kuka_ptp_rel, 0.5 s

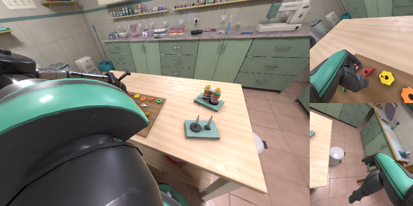R joints 106 47 -62 126 -102 106 -108, 417 -107 1144, 0 0 -100, 100 0 0, 96, tips 15 -12 123, 21 106 124, 4 106 125, -13 107 122, -28 104 102. L joints 68 123 -97 102 53 -33 99, 245 723 851, 26 -3 -97, -12 -99 0, 20, tips 15 -22 124, 15 -71 125, 6 -44 74, -10 -40 66, -21 -39 59. Torso joints 234. Base. Head 56 38. Camera 108 72 1291, 35 65 -67, 82 -56 -11

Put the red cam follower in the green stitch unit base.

R: PTP_REL {A1 0.00, A2 -0.13, A3 -0.08, A4 -0.14, A5 -0.08, A6 -0.01, A7 -0.03}
L: PTP_REL {A1 0.18, A2 -2.45, A3 -0.98, A4 -2.88, A5 -0.22, A6 0.74, A7 0.52}
L: GRIP(20.1)
